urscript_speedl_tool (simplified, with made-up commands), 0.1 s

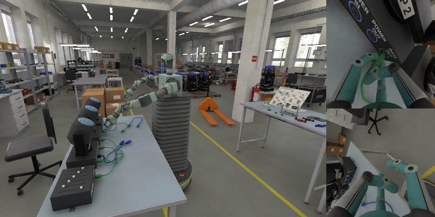R -464 486 1981, -62 76 -19, 73 65 22, 36, tips 0 29 102, 21 13 147, -22 13 146. L -508 607 1345, -62 76 -21, -74 -65 -16, 24, tips 0 -28 102, 14 -7 150, -16 -5 149. Base. Camera 1505, 0 29 96, 100 -1 0

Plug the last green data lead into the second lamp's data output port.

right: speedl(in_tool([0.000, -0.003, 0.006, 0.00, 0.00, 0.00]), a=5)
right: rq_move(190)
right: set_thumb([0.000, 0.000, 0.000])
right: set_index([0.000, 0.000, 0.000])
right: set_middle([0.000, 0.000, 0.000])
left: speedl(in_tool([0.000, 0.001, 0.004, 0.00, 0.00, 0.00]), a=5)
left: rq_move(179)
left: set_thumb([0.000, 0.000, 0.000])
left: set_index([-0.005, 0.004, -0.011])
left: set_middle([-0.036, -0.015, 0.000])
set_base([0.000, 0.000, 0.00])
